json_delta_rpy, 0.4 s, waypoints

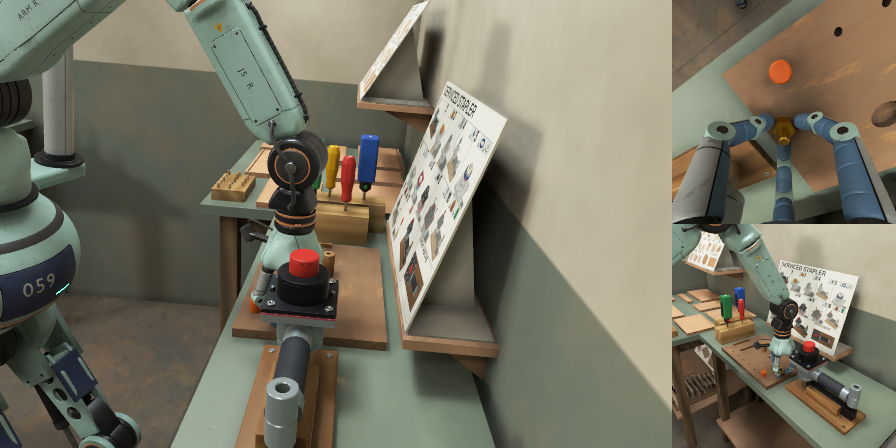R 483 71 33, -1 0 -100, 69 72 0, 29, tips 0 -22 147, 19 11 147, -20 12 147. Base. Camera 747 -571 466, -28 89 -37, 94 33 8

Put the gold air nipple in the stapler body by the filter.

{"arm": {"position": {"x": -0.1, "y": 0.2, "z": 1.0}, "rotation": {"roll": 0.1, "pitch": -0.2, "yaw": 0.8}, "grip": 0.04, "thumb": {"thumb_x": 0.0, "thumb_y": 3.7, "thumb_z": -0.7}, "index": {"index_x": -4.3, "index_y": -2.9, "index_z": -0.6}, "middle": {"middle_x": 7.1, "middle_y": -4.6, "middle_z": 0.1}}, "base": {"forward": -0.6, "left": 0.1, "turn_left": 0.0}}
